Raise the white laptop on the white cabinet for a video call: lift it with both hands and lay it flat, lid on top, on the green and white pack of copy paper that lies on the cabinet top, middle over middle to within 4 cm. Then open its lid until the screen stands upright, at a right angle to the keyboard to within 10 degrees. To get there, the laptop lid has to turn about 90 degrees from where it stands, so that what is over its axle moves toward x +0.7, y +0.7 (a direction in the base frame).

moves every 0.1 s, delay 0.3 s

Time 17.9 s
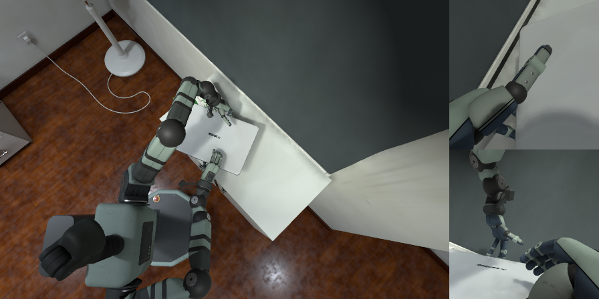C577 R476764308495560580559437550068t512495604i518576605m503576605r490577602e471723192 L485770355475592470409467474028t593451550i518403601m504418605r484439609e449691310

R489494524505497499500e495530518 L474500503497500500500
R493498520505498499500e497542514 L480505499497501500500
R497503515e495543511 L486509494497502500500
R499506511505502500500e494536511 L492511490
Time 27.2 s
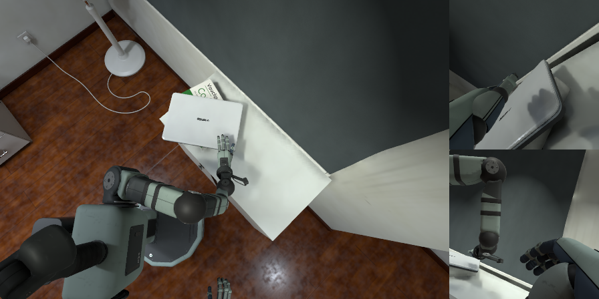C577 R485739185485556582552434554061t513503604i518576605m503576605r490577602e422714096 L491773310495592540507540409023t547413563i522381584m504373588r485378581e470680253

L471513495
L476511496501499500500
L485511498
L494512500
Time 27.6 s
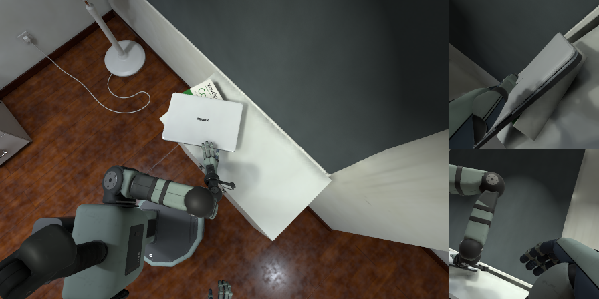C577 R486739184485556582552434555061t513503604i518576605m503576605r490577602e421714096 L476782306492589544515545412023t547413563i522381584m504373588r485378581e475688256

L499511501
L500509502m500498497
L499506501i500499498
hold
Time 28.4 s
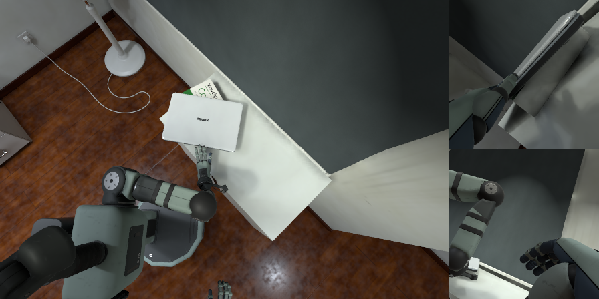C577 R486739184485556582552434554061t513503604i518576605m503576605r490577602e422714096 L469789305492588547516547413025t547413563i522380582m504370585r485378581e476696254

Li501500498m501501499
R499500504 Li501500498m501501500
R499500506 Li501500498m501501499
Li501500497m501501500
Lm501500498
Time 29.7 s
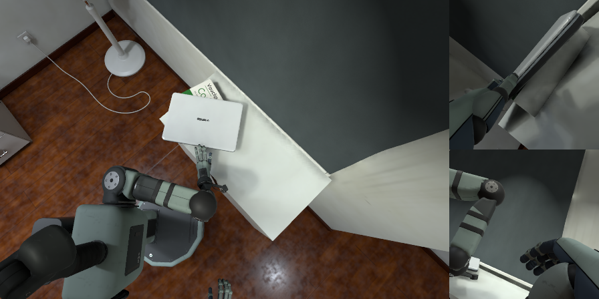C577 R486740185485556582552434555061t513503604i518576605m503576605r490577602e422714096 L469787304492589546516546413026t547413563i523379579m504369582r485378581e476694254

L499521507m500502503e507524507
L503514520m500501502e506516512
L503504525i500499499e504504513
L502500524e503500513
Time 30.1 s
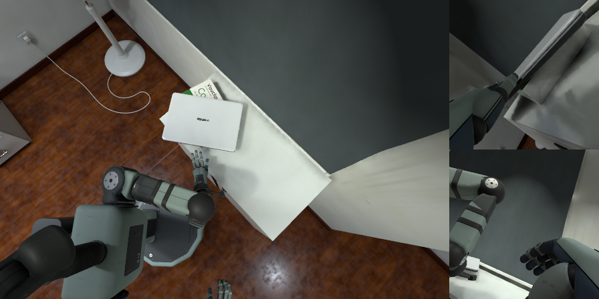C577 R485740185485556582552434554061t513503604i518576605m503576605r490577602e422714096 L466788297492589545516546413026t547413563i523379581m504370583r485378581e476696253

L502498521
L502500518
L501500515m502499498
L500500509
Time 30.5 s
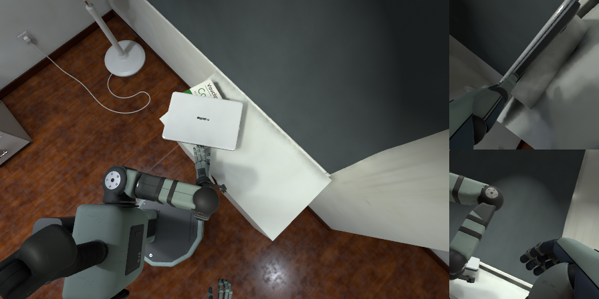C577 R486740185485556582552434555061t513503604i518576605m503576605r490577602e422714096 L467792306491589545516546413025t547413563i523379581m502372586r485378581e478699258

Lm503499498
hold
Lm503498499
L499500502
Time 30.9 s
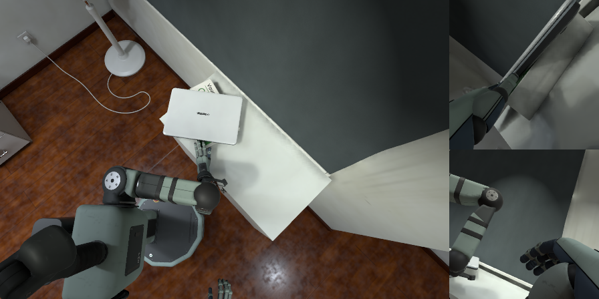C577 R486740185485556582552434555061t513503604i518576605m503576605r490577602e422714096 L468792311491589545517546413025t547413563i523378580m502372586r485378581e479699261

hold
L500499502500499500500
L501499502500498500500m503498497
L501498503m502498498
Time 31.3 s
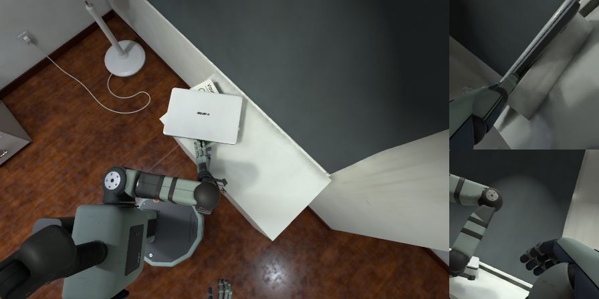C577 R486740185485556582552434555061t513503604i518576605m503576605r490577602e422714096 L468792311491589545517546413025t547413563i523378580m503372587r485378581e479699261

L500497504
L500495504m502498497
L499493505
L499492506500500500500m502498496
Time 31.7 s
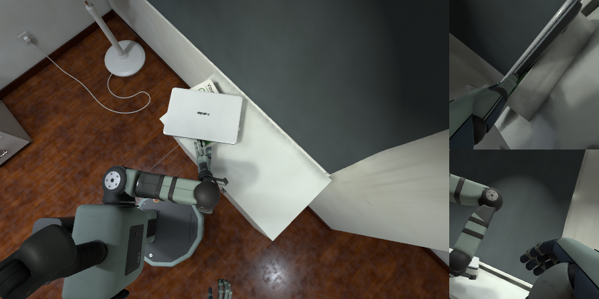C577 R486740185485556582552434555061t513503604i518576605m503576605r490577602e422714096 L468791311490589545519546413025t547413563i523378580m504372587r485378581e479699262

L499492506m502496494
L500492506503500501500
L500491507505501501500m502493492
L499489509507501501500m502490490
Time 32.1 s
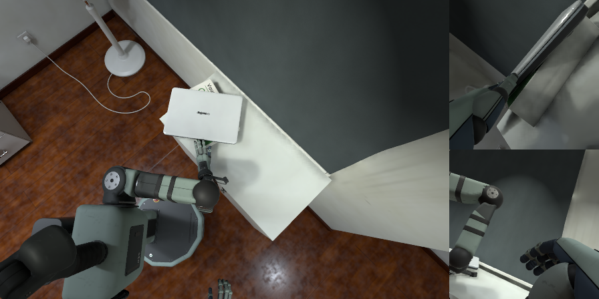C577 R486740185485556582552434554061t513503604i518576605m503576605r490577602e422714096 L468789312490589545519546413023t547413563i523378580m504376590r485378581e478697263

L498489511509500502500m501489489
L498489512509500502500m500488488
L499489513508500502500m500489488
L499491510506500501500m499489488
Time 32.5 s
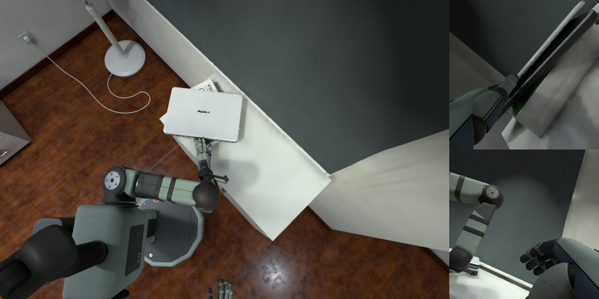C577 R486740185485556582552434555061t513503604i518576605m503576605r490577602e422714096 L469785315489585552518553417022t547413563i523378580m505379592r485378581e478697261

hold
Lm499491490
hold
Lm498493491
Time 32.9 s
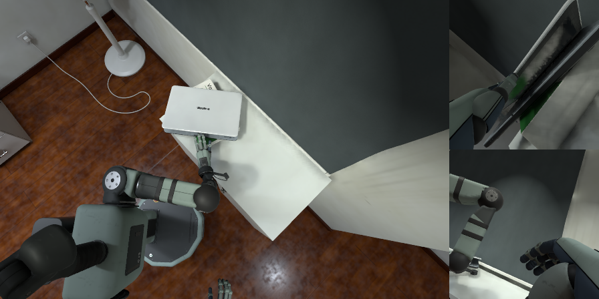C577 R486740185485556582552434555061t513503604i518576605m503576605r490577602e422714096 L469782319487579560517561423024t547413563i523378580m505374587r485378581e478699259

Lm498493490
L500503502501499500500
L502509503502498500500
L502509507502498500500m498494492
L502504512m499495493
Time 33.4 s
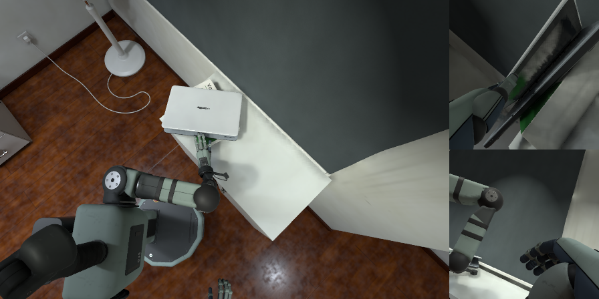C577 R486740185485556582552434555061t513503604i518576605m503576605r490577602e422714096 L469782319487579560516561423026t547413563i523378580m505371585r485378581e478700259

L501494511m500497495
L499483506m501498496e497486494
L499474507m502498497e495478492
L500469510501500501500m502497496
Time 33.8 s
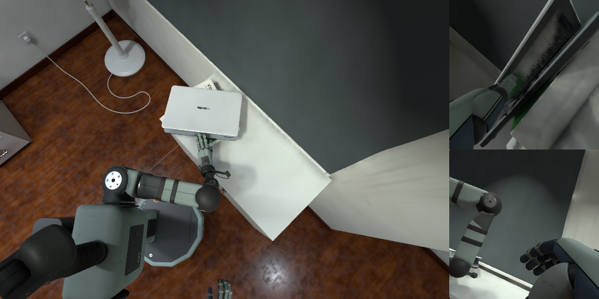C577 R486740185485556582552434555061t513503604i518576605m503576605r490577602e422714096 L470785322486578561518563424028t547413563i523378580m502366579r485378581e479704260

L501465516m503497495
L502462523m503495493
L503461528500501500500i500501500
L503461532m503495494
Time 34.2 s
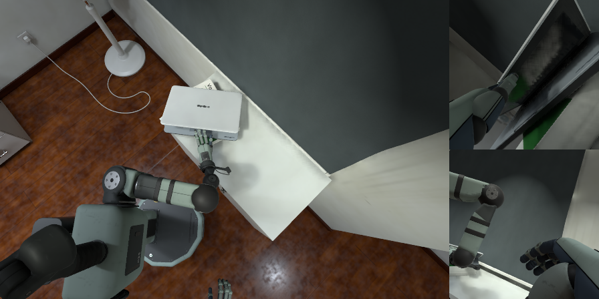C577 R486740185485556582552434554061t513503604i518576605m503576605r490577602e422714096 L470776325485578561518563425026t547413563i523378580m502371586r485378581e477695260

L503463535m504496495
L503467537
L504472538
L504477538i500500501m503497496
